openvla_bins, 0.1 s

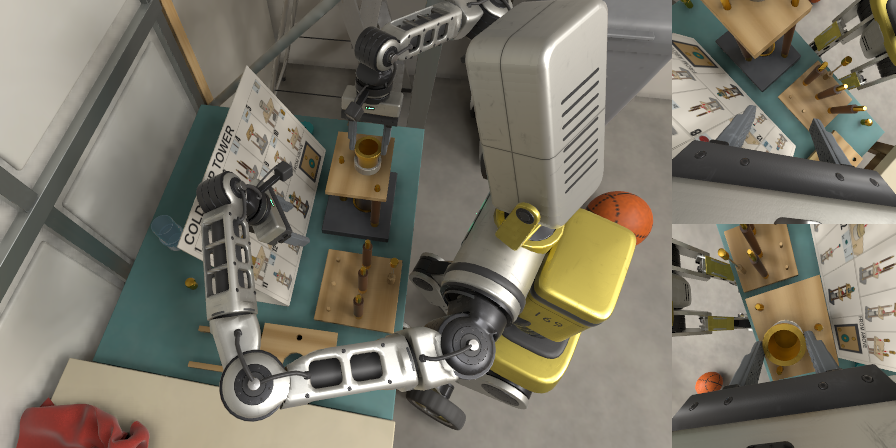R 68 -165 883, -1 66 75, -97 -19 15, 56. L -83 -1 840, 46 22 86, 42 80 -43, 76. Base. Camera 971, -5 -45 -89

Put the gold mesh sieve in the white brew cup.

128 129 130 128 128 128 107 128 128 128 128 128 128 176 128 128 128
